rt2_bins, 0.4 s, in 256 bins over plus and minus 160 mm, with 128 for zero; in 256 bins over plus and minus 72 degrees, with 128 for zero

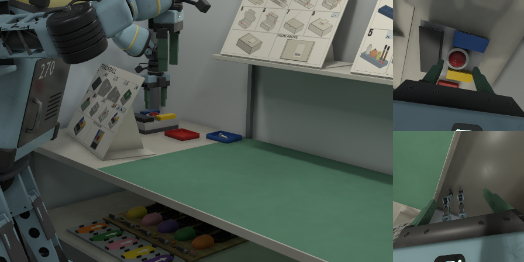R 445 -168 1172, 0 0 -100, 0 -100 0, 110. L 193 803 875, 0 0 -100, 61 79 0, 68. Base. Camera 743 -1598 1362, -15 96 -23, 99 16 2

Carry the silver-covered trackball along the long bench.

0 128 128 128 128 128 128 0 125 127 103 128 128 128 97 128 128 128
